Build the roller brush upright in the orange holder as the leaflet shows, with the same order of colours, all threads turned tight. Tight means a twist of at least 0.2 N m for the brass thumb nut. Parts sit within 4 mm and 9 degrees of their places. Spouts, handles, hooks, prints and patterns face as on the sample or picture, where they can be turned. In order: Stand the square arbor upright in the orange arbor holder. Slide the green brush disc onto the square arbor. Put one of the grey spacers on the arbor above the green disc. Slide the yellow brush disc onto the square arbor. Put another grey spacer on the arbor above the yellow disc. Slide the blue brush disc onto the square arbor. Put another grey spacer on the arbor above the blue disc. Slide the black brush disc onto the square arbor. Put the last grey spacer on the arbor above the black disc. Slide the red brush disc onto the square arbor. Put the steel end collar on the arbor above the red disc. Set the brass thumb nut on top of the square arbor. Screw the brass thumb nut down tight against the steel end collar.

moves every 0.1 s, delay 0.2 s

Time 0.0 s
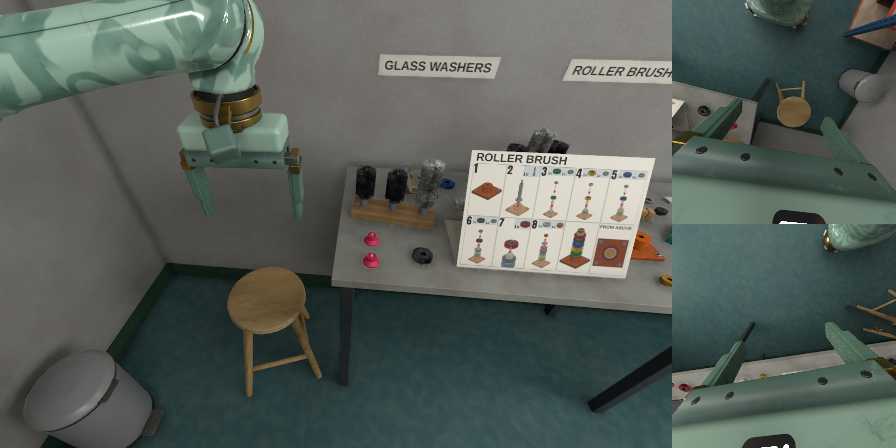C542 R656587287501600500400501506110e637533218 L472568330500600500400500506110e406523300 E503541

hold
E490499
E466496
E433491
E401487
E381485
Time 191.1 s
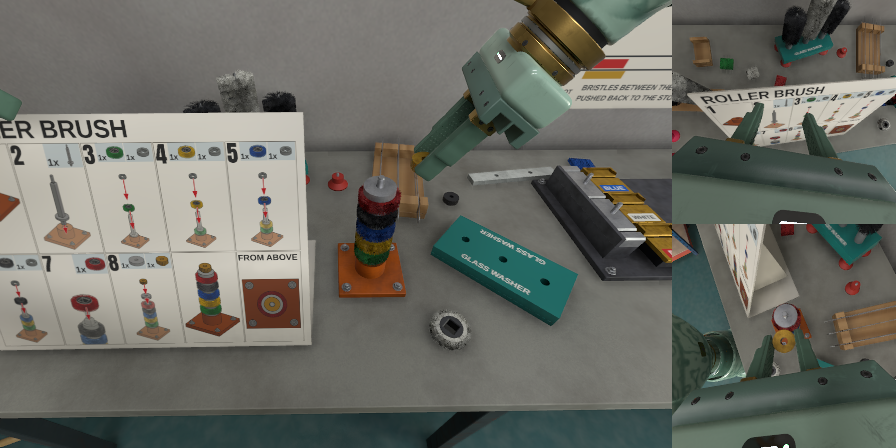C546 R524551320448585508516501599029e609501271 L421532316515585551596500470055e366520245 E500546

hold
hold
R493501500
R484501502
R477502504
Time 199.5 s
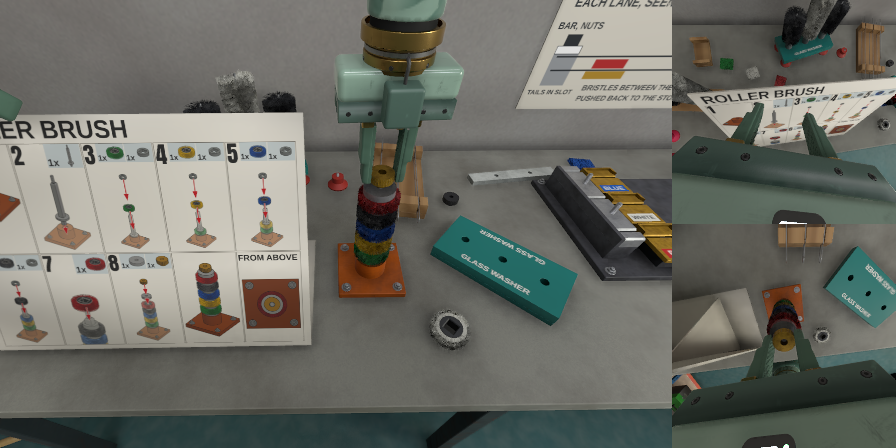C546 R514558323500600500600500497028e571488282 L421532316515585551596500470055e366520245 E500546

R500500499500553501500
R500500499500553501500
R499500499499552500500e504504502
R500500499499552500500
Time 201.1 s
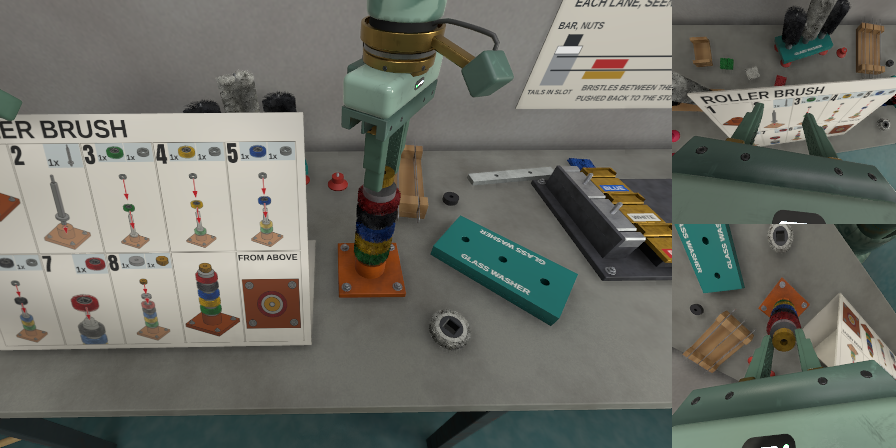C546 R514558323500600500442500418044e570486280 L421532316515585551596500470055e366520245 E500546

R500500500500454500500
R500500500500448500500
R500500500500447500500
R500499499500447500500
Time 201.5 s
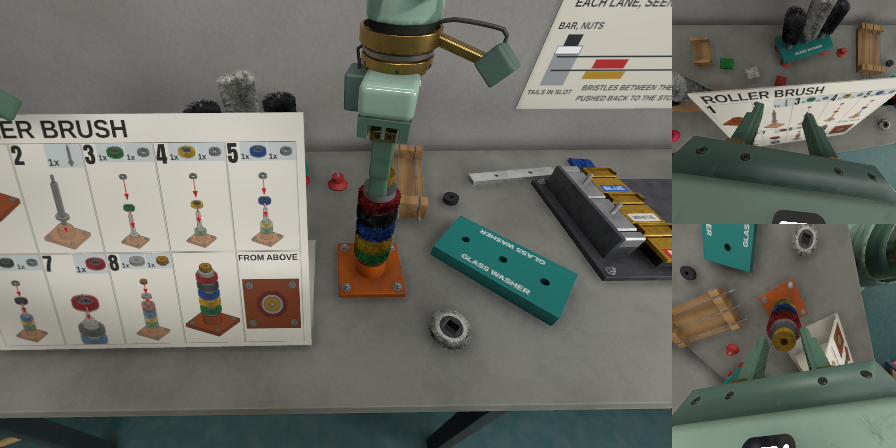C546 R514558323500600499484499401044e571488282 L421532316515585551596500470055e366520245 E500546

R500499499501447500500
R500500499501447500500
R500500499500447500500
R500499500500447500500e501502501
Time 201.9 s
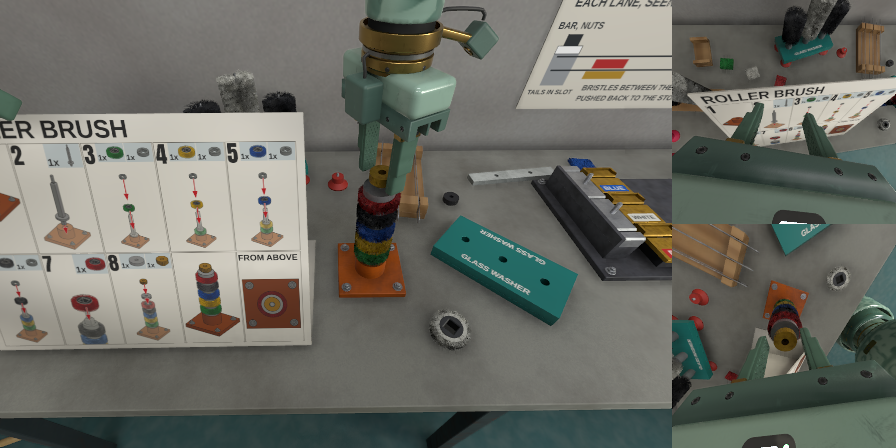C546 R514558323500600500560500420044e573491284 L421532316515585551596500470055e366520245 E500546

R501500500500447500500
R500500499501448500500
R500499499501448500500
R500499499500447500500
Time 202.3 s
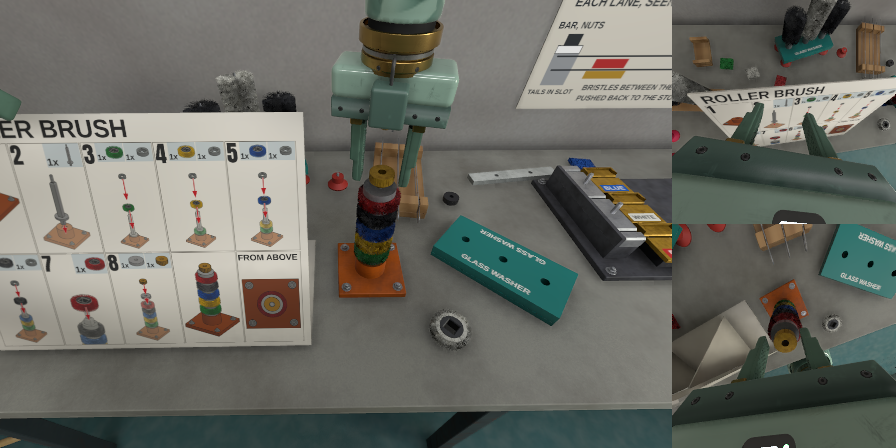C546 R514558323500600499599500487044e574492285 L421532316515585551596500471055e366520245 E500546

R500499500500447500500
R500500500500447500500
R501500499500447500500
R501500499501447500500e501500500
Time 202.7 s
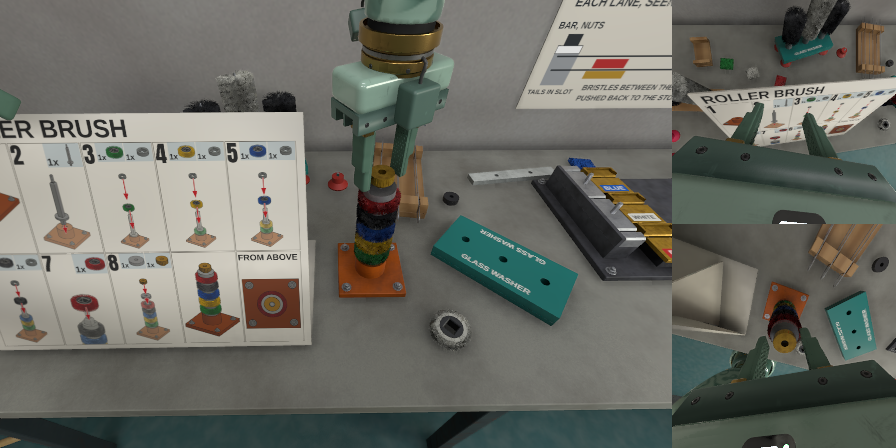C546 R514558323500600499579500561044e575494286 L421532316515585551596500470055e366520245 E500546

R500499499501447501500
R499499499500447500500
R500500500500447500500
R500499500500447500500
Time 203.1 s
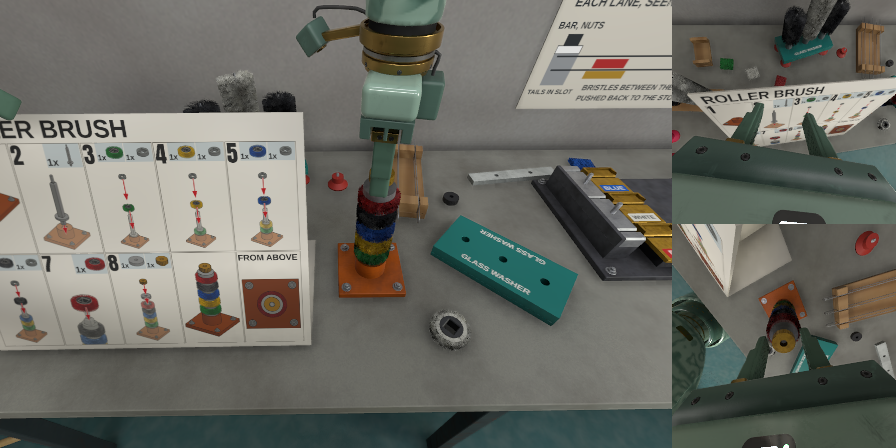C546 R514558323500600500511500599044e575495286 L421532316515585551596500470055e366520245 E500546

R501499499500447500500
R500500499500448500500
R500500499501448500500
R500499500501447500500e499498499
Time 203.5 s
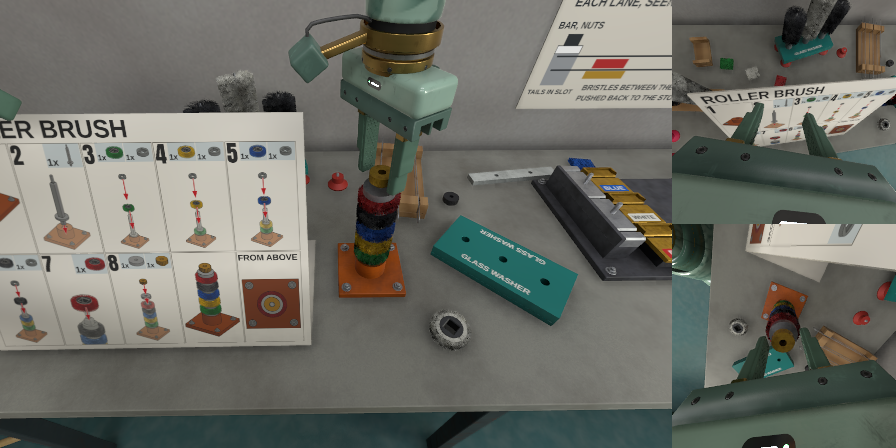C546 R514558323500600499437501577044e576496287 L421532316515585551596500470055e366520245 E500546

R500499500500449500500
R500499499500461500500
R500500499500477500480
R500500500500496500500
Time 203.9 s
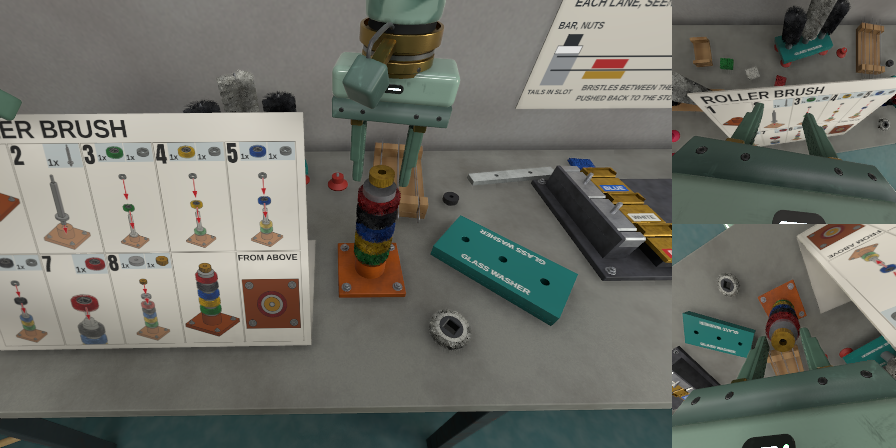C546 R514558323500600499401500510044e576496287 L421532316515585551596500470055e366520245 E500546

R500499500500514500500
R500499499500533500500
R500499499500547500500
R500499499500553500495
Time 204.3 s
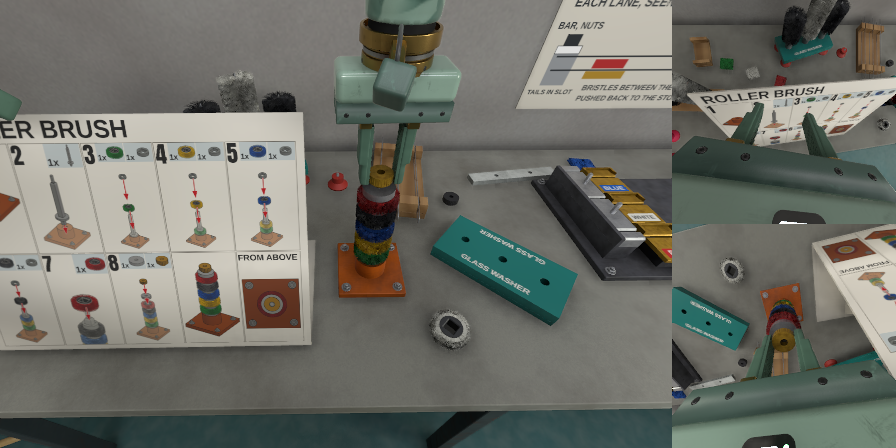C546 R514558323500600499400500500029e576497287 L421532316515585551596500470055e366520245 E500546

R500500499500554500500
R500500499499554500500
R500500499499554501500
R500500499499554500500e497496498
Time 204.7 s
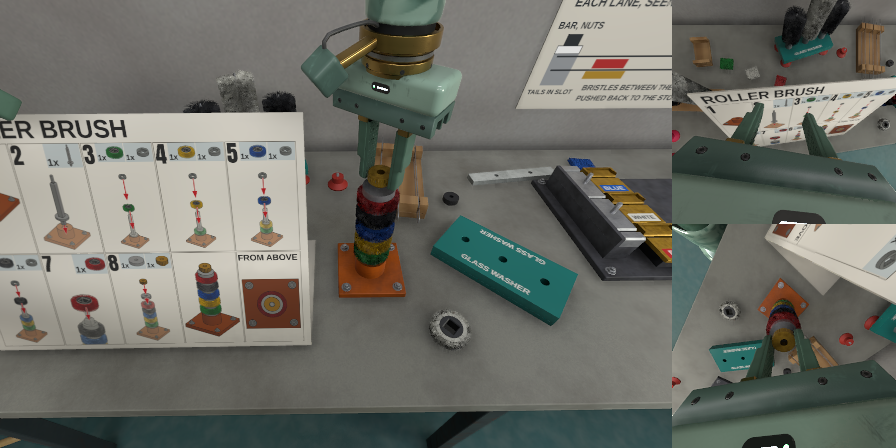C546 R514558323500600500434500575029e576496287 L421532316515585551596500470055e366520245 E500546

R500500499499554500500
R500500499499554500500
R500500499499554500500
R500500499499554500500
